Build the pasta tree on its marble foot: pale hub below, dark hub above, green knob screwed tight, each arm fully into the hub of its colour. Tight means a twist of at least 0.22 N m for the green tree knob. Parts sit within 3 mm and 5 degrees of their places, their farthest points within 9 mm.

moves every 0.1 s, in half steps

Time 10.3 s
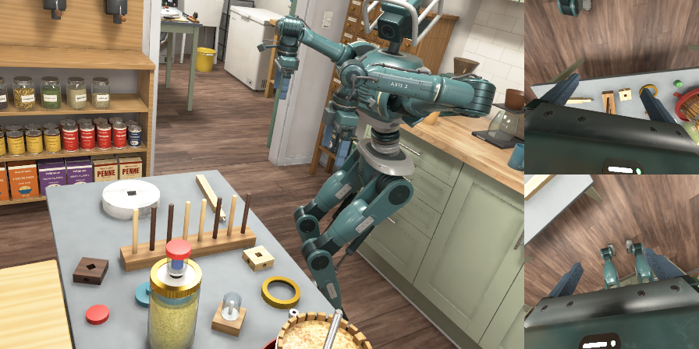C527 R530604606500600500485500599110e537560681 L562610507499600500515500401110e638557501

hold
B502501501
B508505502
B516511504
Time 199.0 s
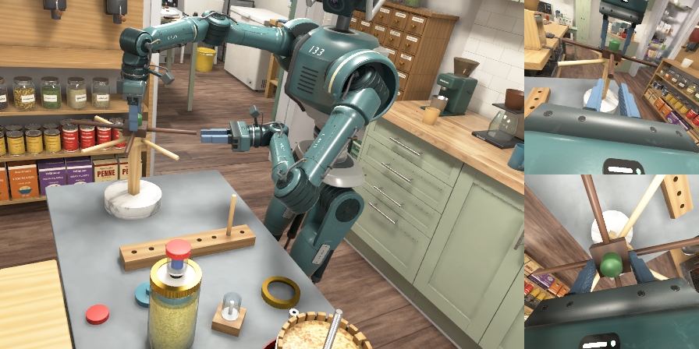C527 R430614519500600500511500401059e470555582 L473620528402511484484499599027e537616462

R500498500500530500500 L482570482513508467500e511480472
R500496500500534500500 L480568475511506466500
R500496500500534500500 L483558469510504465500
R500496500501534501500 L493544462510502465500
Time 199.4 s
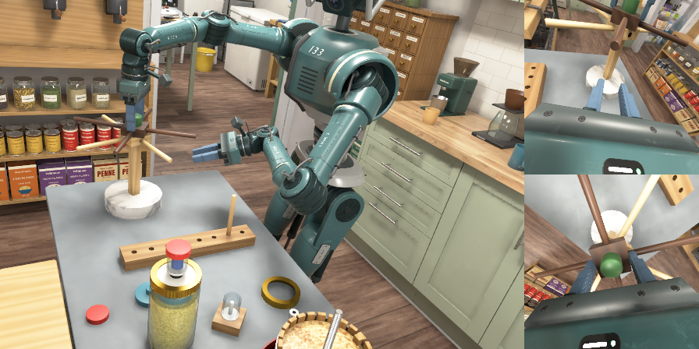C527 R430615519500600500494500400060e470555583 L470633523407534490487494599027e540612455

R500496500501534501500 L502528459510502465500
R500494500500534500500 L511512458510500465500
R500494500500534500500 L520502458509498466500
R500494500500532500500 L528494460507498465500
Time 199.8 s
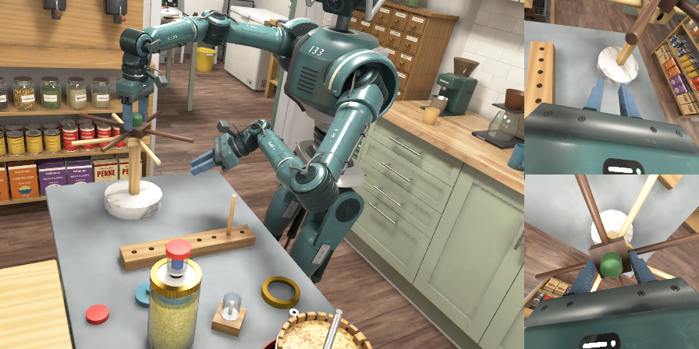C527 R430615519500600500470500405060e470555583 L471638513421561494485490598027e544603447

R500494500500532500500 L533490459509496463500
R500494500500534500500 L533492462510496465500
R500494500501534501500 L531494466510496465500
R500494500501532501500 L530498470509494463500
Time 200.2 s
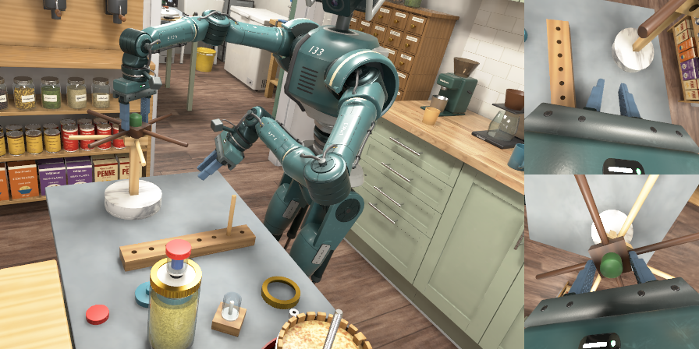C527 R430615519500600500450500414060e471555582 L478636504440580497479488597027e547594440

R501494501500530500500 L527502470509492463500
R501494501500526500500 L524508470510492465500
R500492500500522500500 L521512470510494465500
L520510472507494465500
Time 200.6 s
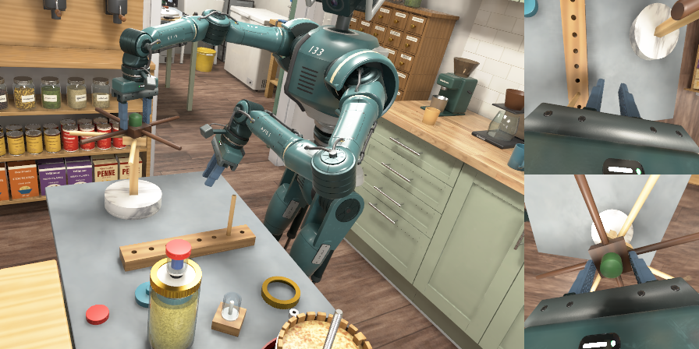C527 R430615519500600500437500422060e471555582 L482638498461592501472488595027e548589437

R500494500500508500500 L518510473507492465500
R501494501 L518504473510492465500
L523498472510492465500
L527490470507492465500
